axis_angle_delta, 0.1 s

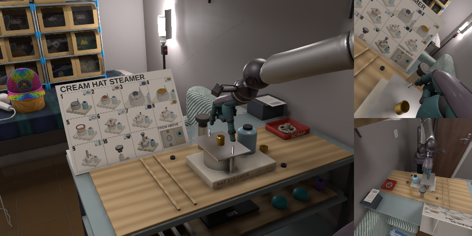R 539 119 156, 5 2 -100, 99 -9 5, 70, tips 15 -12 123, 16 103 125, 6 43 75, -10 40 66, -21 39 60. Base. Camera -161 690 586, 79 -47 -40, -52 -85 -2

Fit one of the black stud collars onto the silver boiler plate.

position: 1.5 0.9 0.6; rotation: -0.01 0.01 -1.00 4.8; gripper: 5.1; thumb: 0.0 1.6 0.1; index: 0.0 -1.3 0.1; middle: 0.0 0.0 -0.1; little: 0.0 0.0 0.0
base: 0.0 0.0 0.0
